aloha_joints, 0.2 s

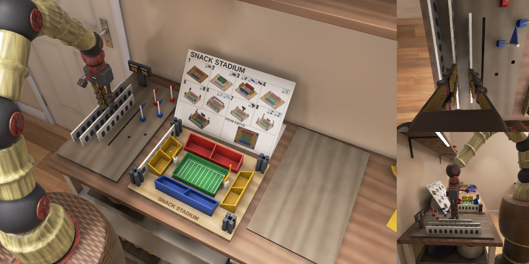R joints -25 18 33 87 -1 42 22, 559 243 112, 0 -1 -100, 5 -100 1, 22. Torso joints 280. Base. Camera -91 -569 1085, 55 34 -76, 51 -86 -1
[-0.433, 0.320, 0.569, 1.519, -0.013, 0.737, 0.391, 0.17, 0.280, 0.000, 0.000, 0.000]

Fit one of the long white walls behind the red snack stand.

[-0.452, 0.341, 0.563, 1.496, -0.001, 0.738, 0.401, 0.17, 0.280, 0.000, 0.000, 0.000]
